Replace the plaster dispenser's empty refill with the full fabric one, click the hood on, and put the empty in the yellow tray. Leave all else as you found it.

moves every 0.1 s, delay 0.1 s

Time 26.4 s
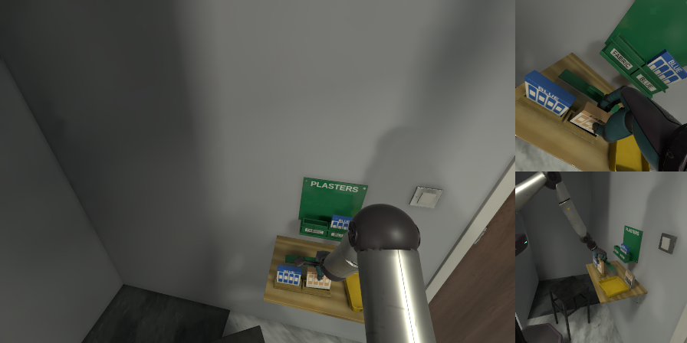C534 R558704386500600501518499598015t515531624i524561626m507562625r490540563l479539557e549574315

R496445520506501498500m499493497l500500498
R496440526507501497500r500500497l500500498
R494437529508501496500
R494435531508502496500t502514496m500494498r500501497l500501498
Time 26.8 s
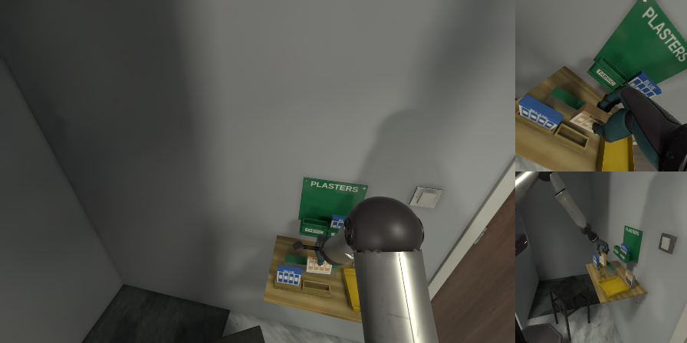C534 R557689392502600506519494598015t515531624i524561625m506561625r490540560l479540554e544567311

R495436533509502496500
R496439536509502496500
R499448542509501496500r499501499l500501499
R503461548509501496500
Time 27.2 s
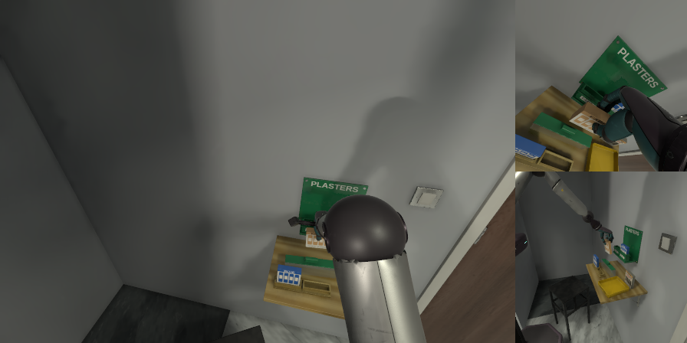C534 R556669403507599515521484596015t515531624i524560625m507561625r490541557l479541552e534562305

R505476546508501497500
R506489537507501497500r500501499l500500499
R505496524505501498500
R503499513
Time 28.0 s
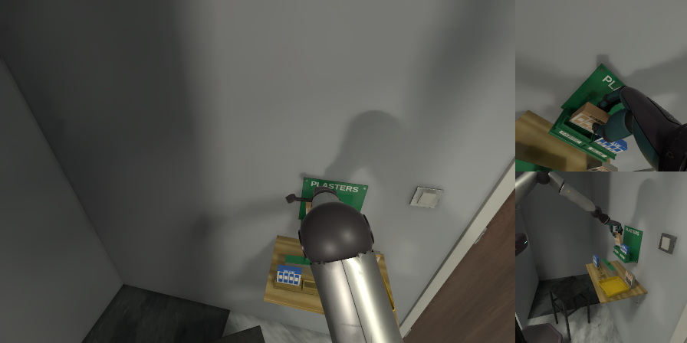C534 R557659422512596525521472594015t515531624i524560625m507561625r490543556l478542551e529570310

hold
R501499499
hold
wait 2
Rt503514496m499494497
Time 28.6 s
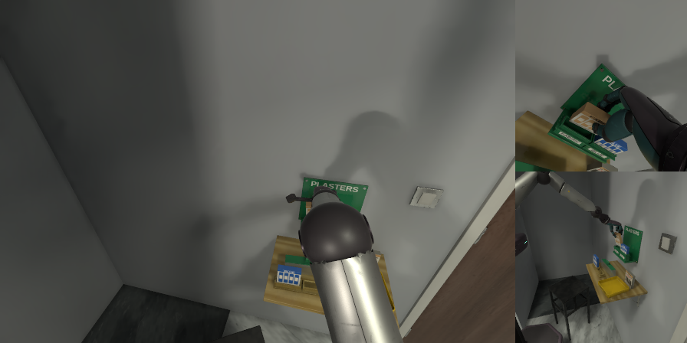C534 R557659423512596526521472594015t515531624i524560625m507561625r490543556l478542551e529570310

R501498498
hold
hold
R502502497499502503500
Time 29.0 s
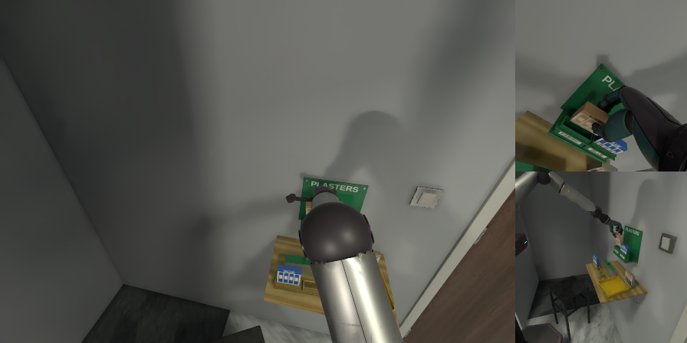C534 R558659422512596526521472594015t516531624i524561625m506561625r490543556l478542551e529570310

R502506497498503506500
R502510497498503506500
R502511498
R501509498
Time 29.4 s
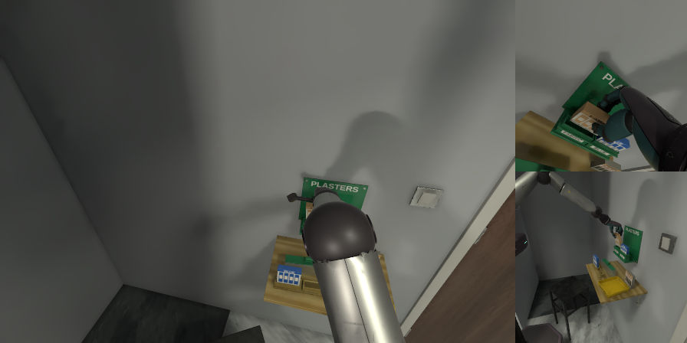C534 R558661422508597524525475594015t516531624i524561625m506561625r490543556l478542551e530570311

hold
R499502497
R498500497
R497499496
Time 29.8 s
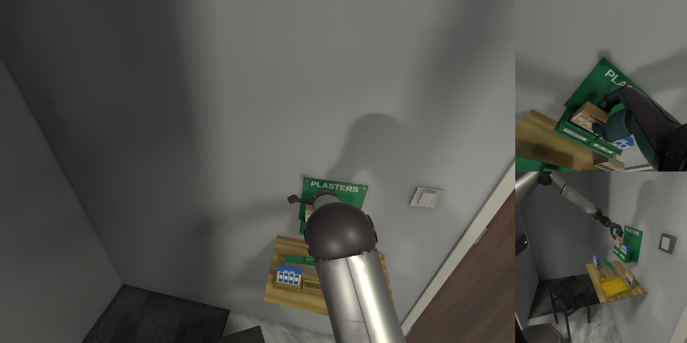C534 R558663422507597523526476594015t516531624i524561625m506561625r490543556l478542551e531571311

R498499497499500500500
R501501502494500504500
R505503508488500507500
R509505512484500509500e518521518
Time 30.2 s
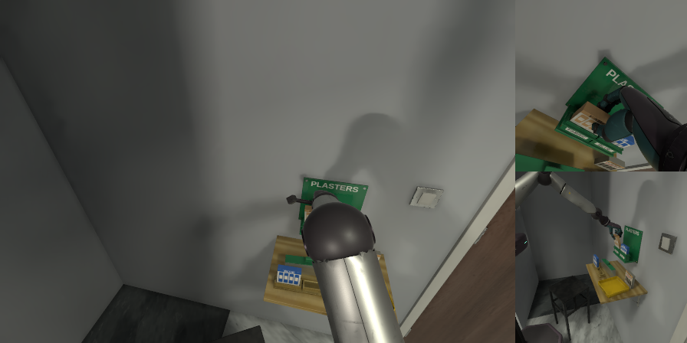C534 R557664422506598520526479594015t516530624i524560625m506561624r490543556l478542551e532572313

R509505512484500508500e517524518
R506503507489500505500e511519514
Re506511508
R501499500498500501500
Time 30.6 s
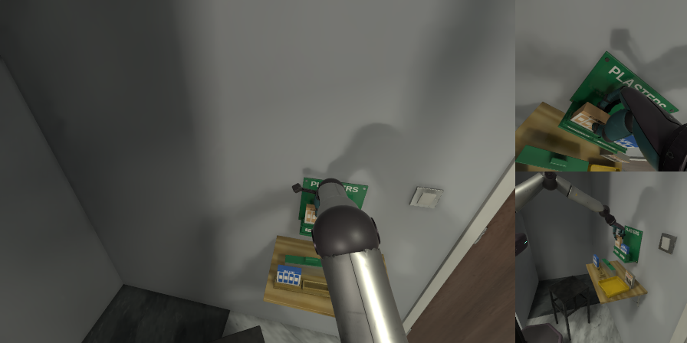C534 R559666425498600504527496596015t516530624i524560625m506561625r490543556l478542551e536578317

hold
R501499499
hold
R502502499498499501500
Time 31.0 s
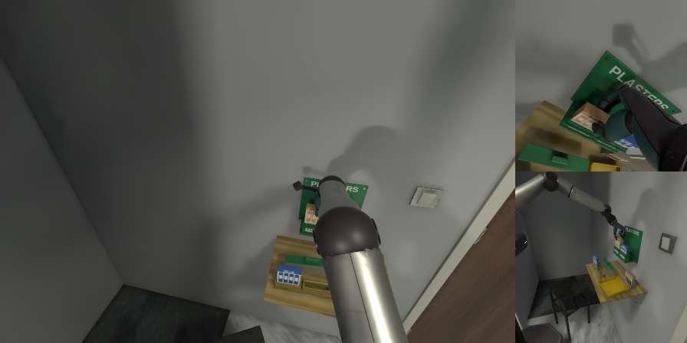C534 R559666425497600503527498596015t516530624i524560625m506561624r490543556l478542551e536578317

R503508502494499503500
R503515503493498503500
R503521503495499503500
R501523500
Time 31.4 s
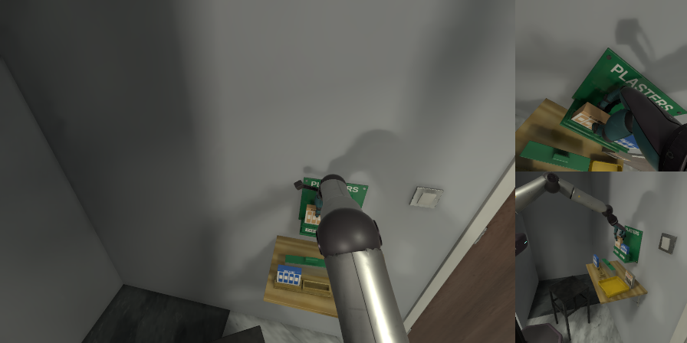C534 R559669426495600498526504597015t516530624i524560625m506561624r490543556l478542551e539583320

R501522499
R500516498
hold
R501503498500500500500
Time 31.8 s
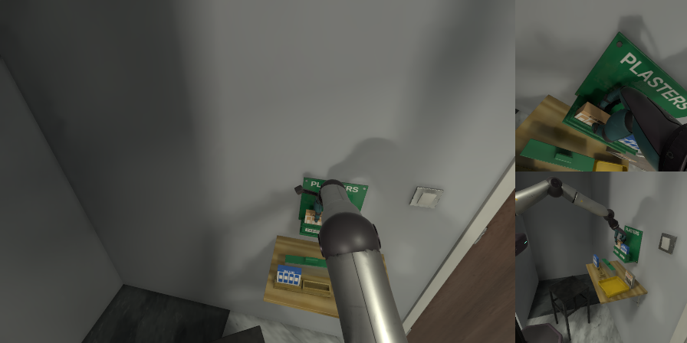C534 R559675426494600496525505597015t516530624i524560625m506561624r490543556l478542551e540586321

Rm500495498
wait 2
R501498498t501507498i499496499m500498499
R501497498t499500500i500499500m499500500
Rt500498500i500502500m500502500
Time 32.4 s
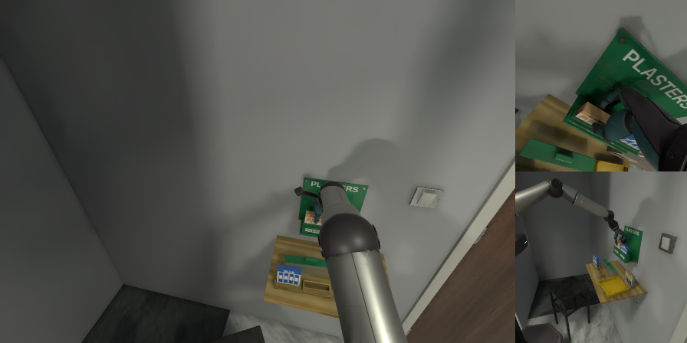C534 R559676426494600496525505597016t516530624i524561625m507562625r490543556l478542551e540586322

R501497498t500496500i500504500m500504500
Rt500492500i500510500m500509500r500499502l500499501
Rt500493500i500509500r500497503l501497503
Rt500496500r500498506l501498505
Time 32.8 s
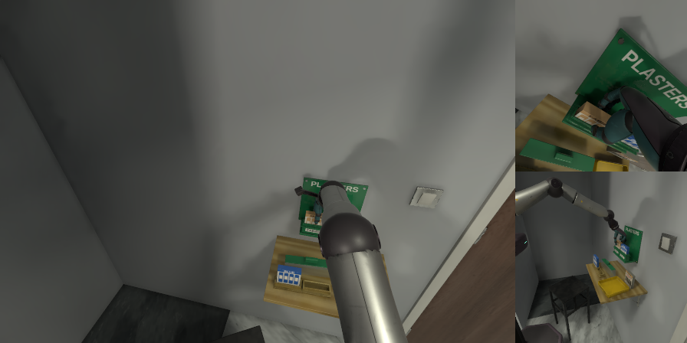C534 R560676426494600496525505597032t515523625i524570626m506570625r490541558l478540552e540586321

Rr500499504
R501495498r500500503l500500502
R501488498r500500502l500501503
R501480498r500500502
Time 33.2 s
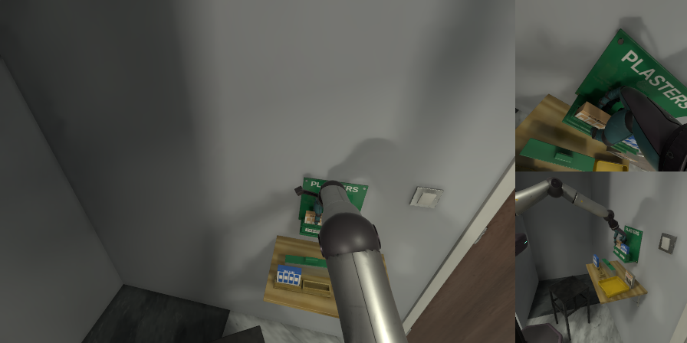C534 R560675426494600496525505597035t515522625i524572626m506571625r490540562l478539556e540585321

R500474499r500500502
R500471496t500503499i500498499r500500503l501499502
R499470493t500508498i499496499m500498499r500500501l501499500
R498475482500499499500t500502500i500499500m500500501r500500501l500499501
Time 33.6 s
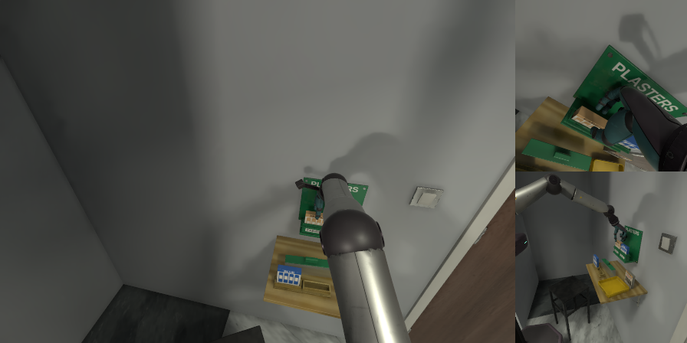C534 R559666425494600497525505597031t515525624i524570625m506571625r490540565l479539559e540581319

R495483467501498499500t500505499i500498500m500498500r500500499l500500499
R493500457501497498500t501509498i500496499m500495499r500500497l500500498
R492520454501497498500t500500501i499500500m500499500r500500501l500500501
R492540460501497498500t500503500i500498500m500498500r500501500l501500500
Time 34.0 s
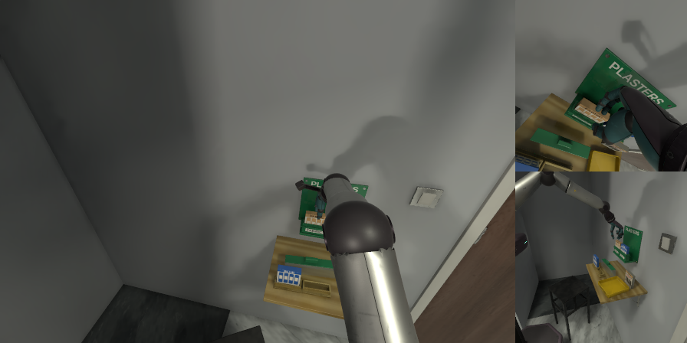C534 R557664415496600498523503597021t516532623i523567624m506567624r490540564l478539558e538570312

R495554472501497498500t499494502i500502501m500501501r500500502l500500502
R497562481501497498500r500500501
R499566487501497498500l500500501
R499565490502497498500t500498500
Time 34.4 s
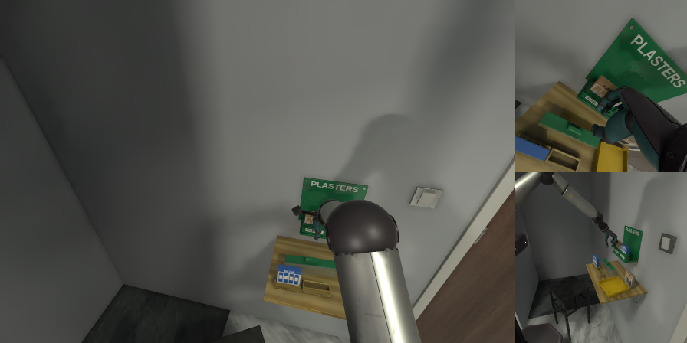C534 R556680408498600498520502598027t515527625i523568625m506568625r490540566l478539560e539571313

R499561491
R499552493502498499500
R500540495
R500526497
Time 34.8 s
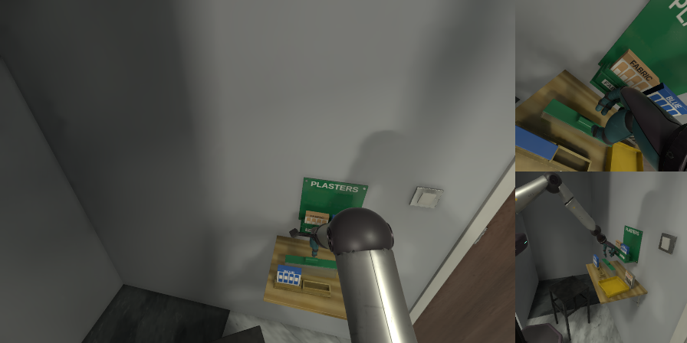C534 R555702405500600500517500598028t515525624i523569625m506568625r490540566l479539560e544583320

R500513498500499500500
R500505498
hold
hold
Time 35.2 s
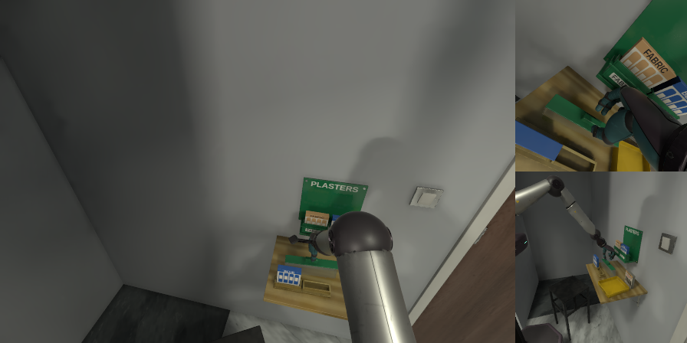C534 R555705405500600500517500599028t515525624i523569625m506568625r490540566l479539560e545585321

hold
R501507499
R501514500t500505500i500495500m500495500
R500521500501499499500
R500520500t500505500i500495500m500495500
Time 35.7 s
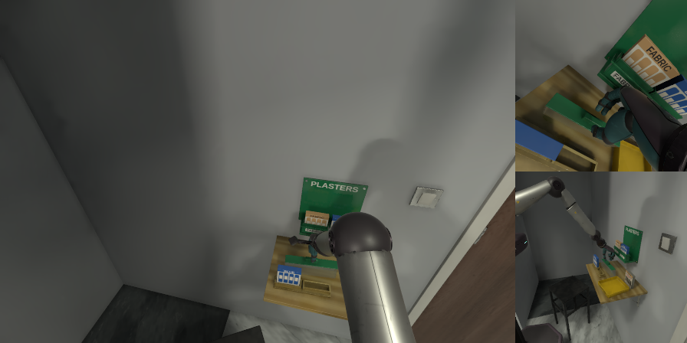C534 R555707405500600500517500599026t515526624i523568625m506567625r490540566l479539560e545587322

R500515499t500504500i500495500m500495500
Rt500504500i500495500m500495500
Rt500504500i500495500m500495500
Rt500502500i500495500m500495500
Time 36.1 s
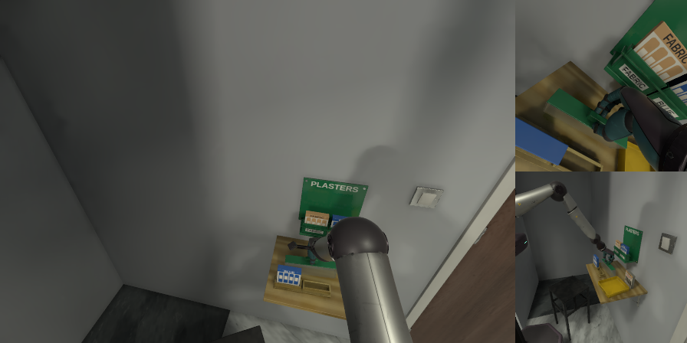C534 R555713406501600501516499599013t515532625i524560625m506560625r490540566l479539560e546591324

Ri500499500m500499500
Rt500506498i500498499m500498498r500500499l500500499
R500495498t501511496i499497498m500497497r500500497l501500497
R500486498t501512496i499495498m500495497
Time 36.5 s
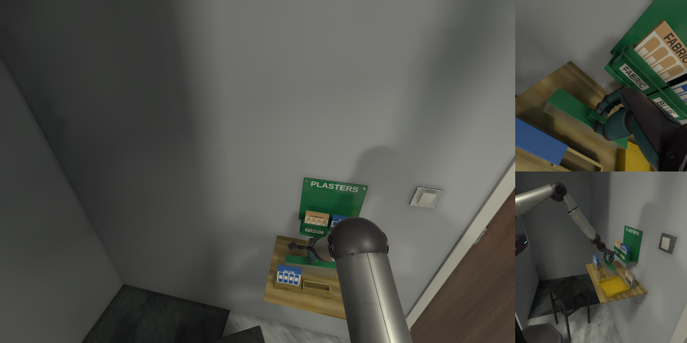C534 R555713405501600500516499599010t515534624i524559625m506559625r490540565l479539559e546591324

R502472499i499494498r500500497l501501497
R504458500m499494498r500500497l501500497
R506446501501501500500l500500498
R509437501501502500500r500500497l500500498
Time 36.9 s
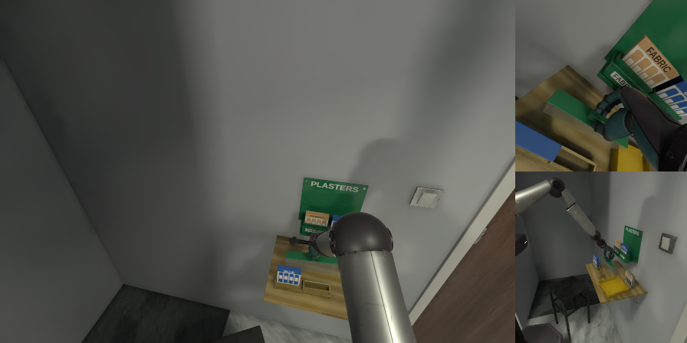C534 R556704406501600501516499599010t515534624i524559625m506559625r490540561l479539555e545586322

R511431501
R512428502501502499500r500501497l500501498
R513427502502502499500e487465475
R512427502502502499500
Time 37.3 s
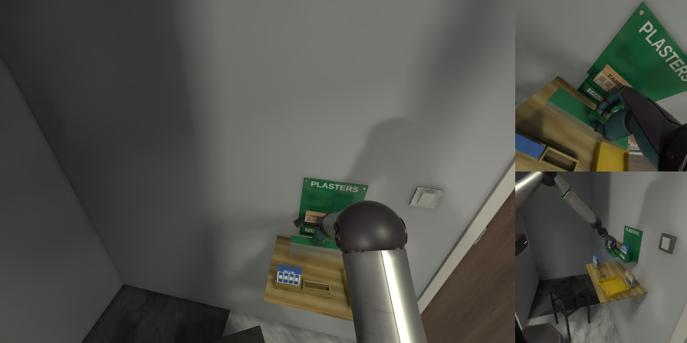C534 R559679407501600502518497598010t515534624i524559625m506559625r490540558l479540553e542570313

R512428503502502499500r499501499l500501498
R513429505502502499500
R516434512502503499500
R519443523502503500500r500501499
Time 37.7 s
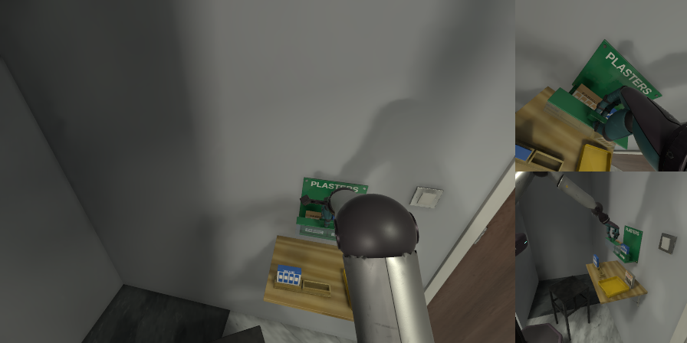C534 R564657409502600505521495598010t515534624i524559625m506559625r490541557l478541551e539562305

R519458528
R517475526501502500500
R512487519501501499500
R507495511
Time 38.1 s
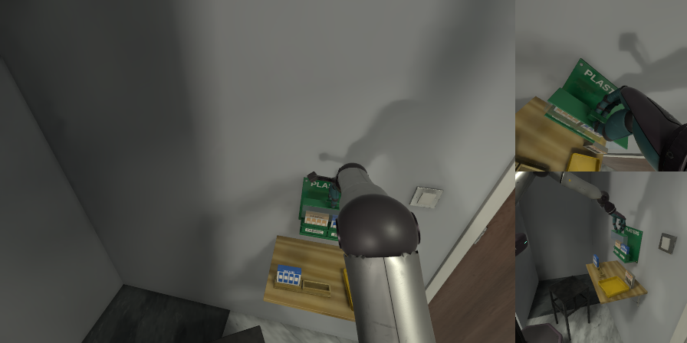C534 R569646418503600506523494597010t515534624i524559625m506559625r490542556l478541551e540564308

R504496505
hold
R502498500
hold
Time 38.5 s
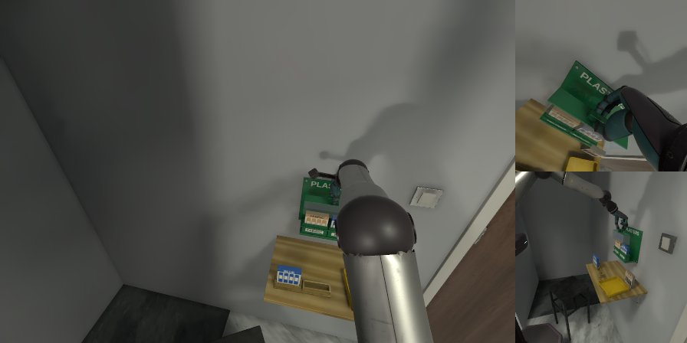C534 R570646419503600506523493597010t515534624i524559625m506559625r490542556l478541551e541565309

hold
hold
hold
R502504504
R504509509500499501500
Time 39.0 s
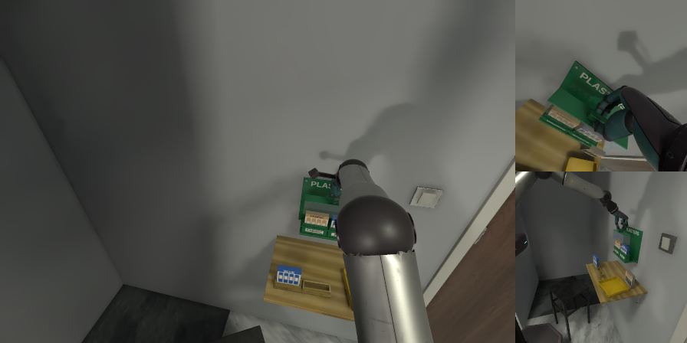C534 R570646420504600506523493597010t515534624i524559625m506559625r490542556l478541551e541566309

R504519509
R503526504501499500500
R500530498503500499500
R498531493505500498500
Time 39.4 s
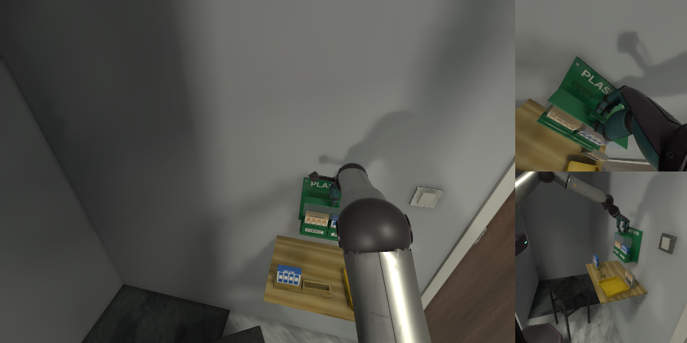C534 R571652422503600506522493597010t515534624i524559625m506559625r490542556l478541551e542569312

R497528492505500498500
R498524493505500499500
R499516495
R501509497
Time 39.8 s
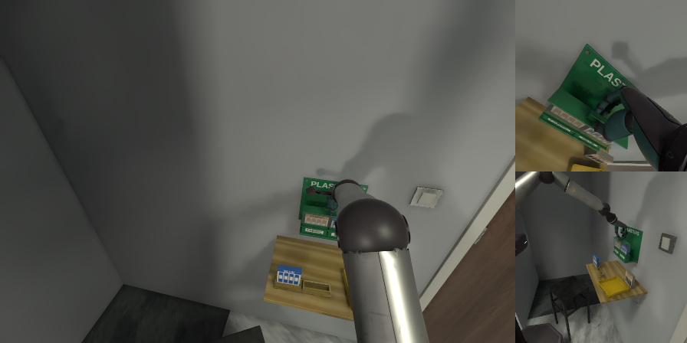C534 R570661421505599512522487597010t515534624i524559625m506559625r490542556l478541551e543570313

R502503499
R504501501
R506501502
R508501503
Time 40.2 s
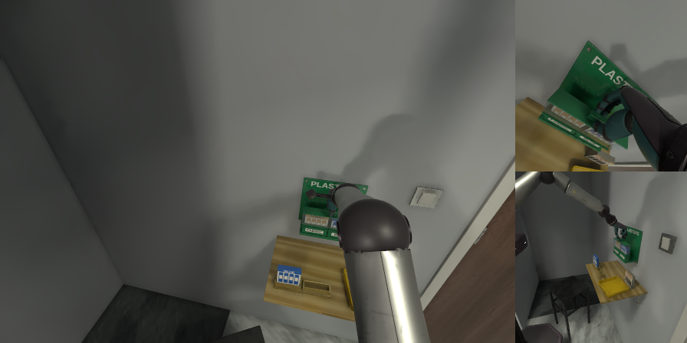C534 R570663421505599513522486597009t515534624i524559625m506559625r490542556l478541551e543571313

R507502502499500500500
R505502502498500501500
R502500501498500501500
R501500501497500501500
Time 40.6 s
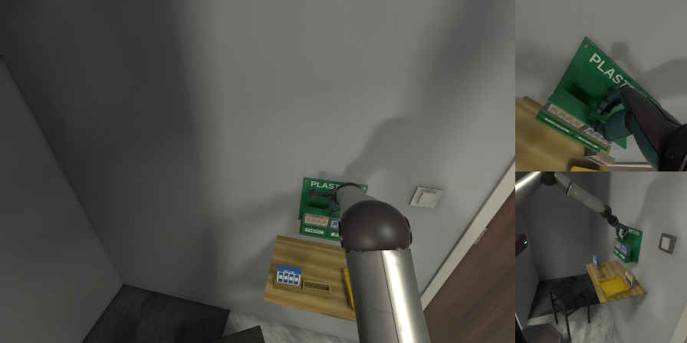C534 R572664422504599511522488597010t515534624i524559625m506559625r490542556l478541551e545573314

R501501501496500501500
R500501501496500502500
R500501500
hold
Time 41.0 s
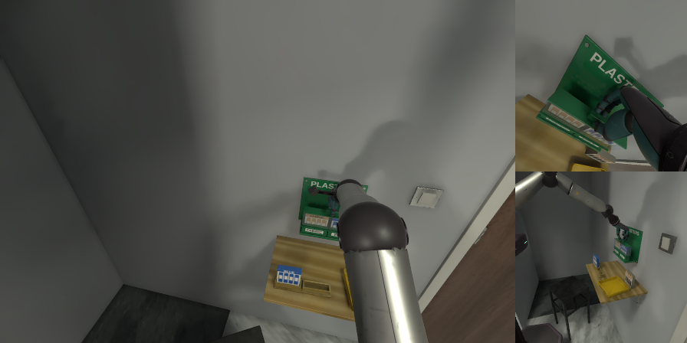C534 R572664423502600507522493597010t515534624i524559625m506559625r490542556l478541551e545575316

Ri498493498r500501499l500501500
Rt500510498
hold
hold
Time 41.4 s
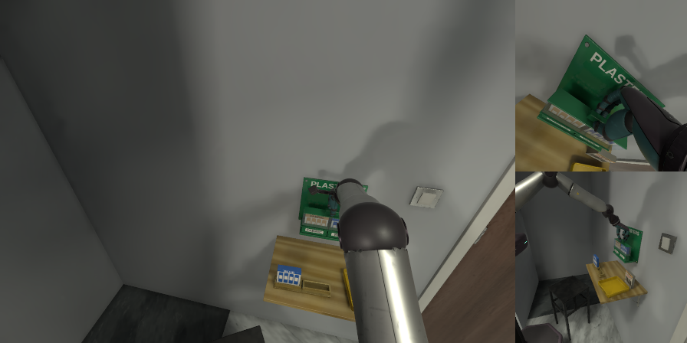C534 R572664423502600506522493597010t515534624i523558625m506559625r490543556l478542551e545575316

R500501499498500500500t501515495i499492497m500493497
R500504500496500501500t501516494m500492496
R499508500t501517494i499490496m500491496
R500511499
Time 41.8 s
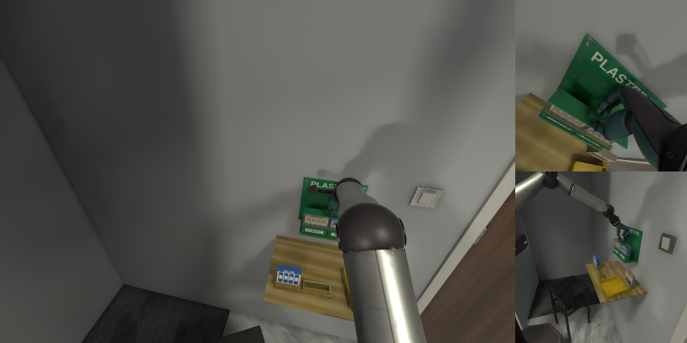C534 R572665423502600504522496597009t515534624i523558625m506558625r490543556l478542551e545576317

R500514498
R500517498
R500518498t502518494i499491497
R500517498
